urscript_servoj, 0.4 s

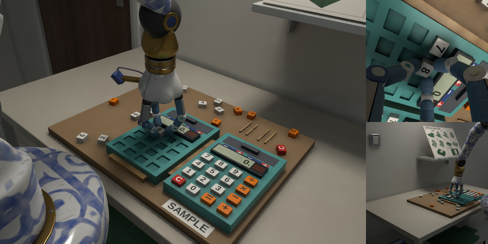R joints -24 27 -19 126 25 26 -14, 438 62 861, 6 5 -100, 100 -2 6, 20, tips 0 -18 147, 16 9 147, -16 9 147. Torso joints 534. Base. Camera 17 -328 1252, 66 51 -55, 64 -77 5
servoj([-0.4212, 0.4799, -0.3277, 2.1949, 0.4410, 0.4583, -0.2459])
rq_move(219)
set_thumb([0.000, -0.018, 0.147])
set_index([0.016, 0.009, 0.147])
set_middle([-0.016, 0.009, 0.147])
set_torso([0.534])
set_base([0.000, 0.000, 0.0000])

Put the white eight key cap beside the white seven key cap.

servoj([-0.4939, 0.5201, -0.3857, 2.1380, 0.3762, 0.5347, -0.1563])
rq_move(245)
set_thumb([0.000, -0.012, 0.144])
set_index([0.008, 0.004, 0.143])
set_middle([-0.007, 0.004, 0.143])
